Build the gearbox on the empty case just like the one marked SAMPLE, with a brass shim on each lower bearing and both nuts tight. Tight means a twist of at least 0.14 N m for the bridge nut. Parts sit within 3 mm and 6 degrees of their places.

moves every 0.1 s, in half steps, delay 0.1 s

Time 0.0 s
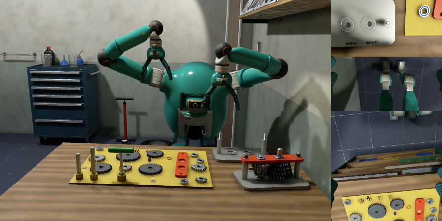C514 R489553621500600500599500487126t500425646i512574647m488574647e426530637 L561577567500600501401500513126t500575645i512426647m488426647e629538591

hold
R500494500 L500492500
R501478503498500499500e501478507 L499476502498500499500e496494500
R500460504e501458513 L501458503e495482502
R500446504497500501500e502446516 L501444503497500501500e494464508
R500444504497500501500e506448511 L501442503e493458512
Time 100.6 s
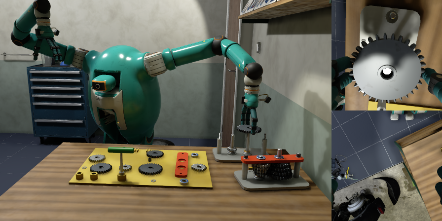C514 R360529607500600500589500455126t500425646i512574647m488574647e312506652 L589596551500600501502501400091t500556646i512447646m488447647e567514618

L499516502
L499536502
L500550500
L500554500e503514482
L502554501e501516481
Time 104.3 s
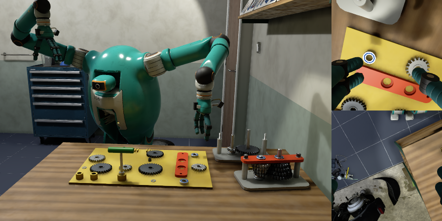C514 R360529607500600500589500455126t500425646i512574647m488574647e312506652 L536599536501600502522502402064t500543646i512461646m488462647e562512598

L397522471500492500500
L397522471500492500500t500496500i500501500m500501500
L400522470500490500500t500498500i500499500m500499500
L398520469499490502500
L397522471499492502500
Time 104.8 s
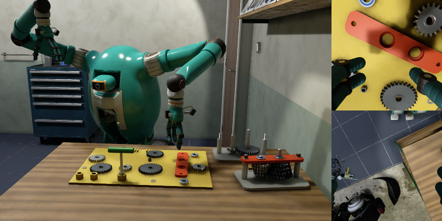C514 R360529607500600500589500455126t500425646i512574647m488574647e312506652 L508605528500600502530502405057t500538646i512464646m488464647e553516577

L397522471499492502500e435518426
L398522469500490500500
L398522469498490499500
L401528472498492499500
L407528473499492502500
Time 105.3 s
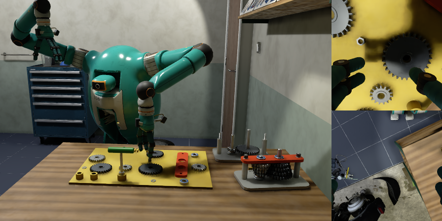C514 R360529607500600500589501455126t500425646i512574647m488574647e312506652 L481612520500600502538502408057t500538646i512464646m488463647e536522558

L429530479
L453528487
L476516495
hold
L501500498
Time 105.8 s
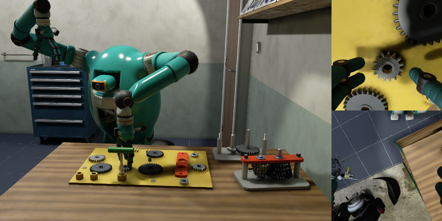C514 R360529607500600500589500455126t500425646i512574647m488574647e312506652 L464619515499600503542503409057t500538646i512464646m488463647e522528549

hold
L502504501500498500500
L500514500
L501526498500496500500
L501530498
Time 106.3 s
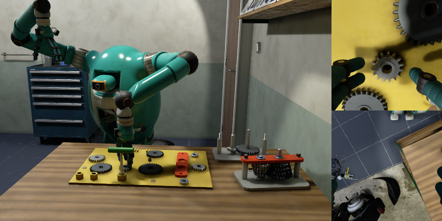C514 R360529607500600500589500455126t500425646i512574647m488574647e312506652 L464620515499600502542502410057t500538646i512464646m488463647e522529549

L500526500
L500514500
Lt500496500i500504500m500504500
Lt500495500i500505500m500505500
hold
